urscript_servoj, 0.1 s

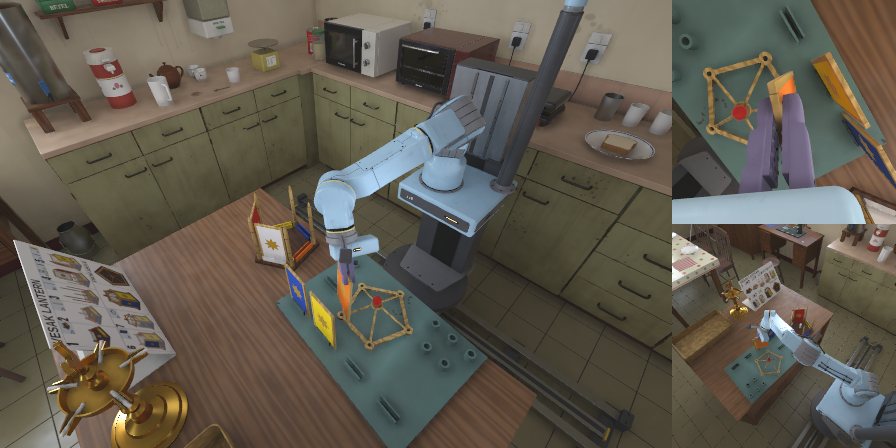R joints -32 54 -50 73 51 80 61, 724 157 255, 27 44 -86, 89 -44 5, 4. Torso joints 538. Base. Camera 1033 474 843, -48 -54 -69, -73 69 -3
servoj([-0.5542, 0.9415, -0.8802, 1.2814, 0.8914, 1.4006, 1.0700])
rq_move(241)
set_torso([0.538])
set_base([0.000, 0.000, 0.0000])

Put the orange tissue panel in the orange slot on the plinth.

servoj([-0.5537, 0.8802, -0.9414, 1.3888, 0.8944, 1.3755, 1.1194])
rq_move(251)
set_base([0.000, 0.000, 0.0001])
